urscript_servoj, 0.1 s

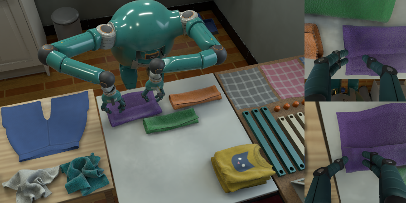R joints 120 94 -81 122 105 -82 -37, 447 -269 829, -1 7 -100, -2 100 7, 33, tips 0 -26 145, 12 24 147, -12 25 147. L joints 127 35 -74 102 -82 88 5, 428 -68 830, -1 -6 -100, 1 -100 6, 33, tips 0 26 146, 12 -25 147, -12 -25 147. Torso joints 305. Base. Camera 1299 -354 1993, -58 19 -79, 28 96 2
servoj([2.0970, 1.6384, -1.4079, 2.1253, 1.8369, -1.4342, -0.6408]) # right
rq_move(189) # right
set_thumb([0.000, -0.026, 0.145]) # right
set_index([0.012, 0.024, 0.147]) # right
set_middle([-0.012, 0.025, 0.147]) # right
servoj([2.2162, 0.6185, -1.2954, 1.7716, -1.4250, 1.5321, 0.0885]) # left
rq_move(188) # left
set_thumb([0.000, 0.026, 0.146]) # left
set_index([0.012, -0.025, 0.147]) # left
set_middle([-0.012, -0.025, 0.147]) # left
set_torso([0.305])
set_base([0.000, 0.000, 0.0000])

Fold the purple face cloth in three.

servoj([2.1147, 1.6393, -1.3902, 2.1342, 1.8442, -1.4793, -0.7114]) # right
rq_move(192) # right
set_thumb([0.000, -0.024, 0.145]) # right
set_index([0.012, 0.023, 0.147]) # right
set_middle([-0.012, 0.023, 0.147]) # right
servoj([2.2433, 0.6144, -1.2925, 1.7699, -1.4004, 1.5584, 0.1831]) # left
rq_move(191) # left
set_thumb([0.000, 0.024, 0.146]) # left
set_index([0.012, -0.023, 0.147]) # left
set_middle([-0.012, -0.023, 0.147]) # left
